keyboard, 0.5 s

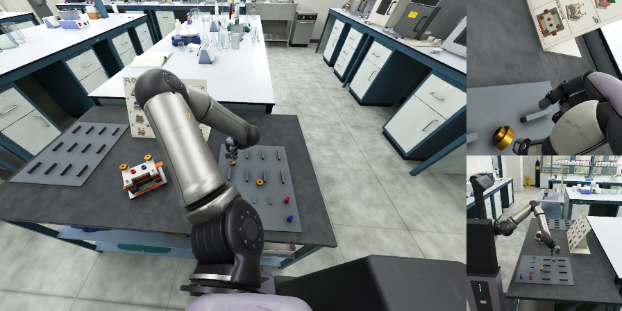R -8 529 470, -1 100 -1, -51 0 86, 27, tips 13 12 104, 13 67 105, 5 36 63, -9 34 55. Base. Head -86 49. Camera 605, 0 75 66, 100 0 0

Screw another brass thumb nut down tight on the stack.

> d5 f13 s2 k10 q2 j16
